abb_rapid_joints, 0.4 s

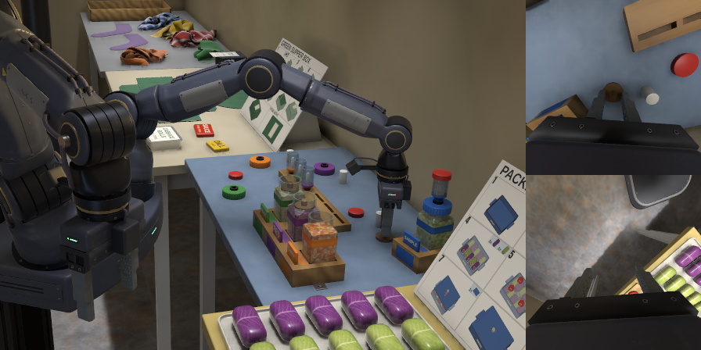R joints 37 7 2 86 -17 75 -19, 353 -502 237, 0 0 -100, 24 97 0, 76. L joints -5 68 -22 42 0 70 6, 668 230 29, 0 0 -100, -14 99 0, 28. Torso joints 502. Base. Camera 727 -1217 742, -22 90 -39, 97 25 3
T_ROB_R: MoveAbsJ [36.6,7.3,1.7,86.0,-17.0,75.5,-18.6], vmax, fine, tool0;
T_ROB_R: g_MoveTo 75.6;
T_ROB_L: MoveAbsJ [-5.4,68.3,-21.7,42.1,0.0,69.9,5.5], vmax, fine, tool0;
T_ROB_L: g_MoveTo 28.4;
Set_torso [501.6];
Set_base [0.0,0.0,0.0];

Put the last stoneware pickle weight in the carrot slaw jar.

T_ROB_L: MoveAbsJ [-5.1,69.0,-21.6,41.9,0.0,69.5,5.5], vmax, fine, tool0;
T_ROB_L: g_MoveTo 6.4;
Set_base [0.0,-0.1,0.0];
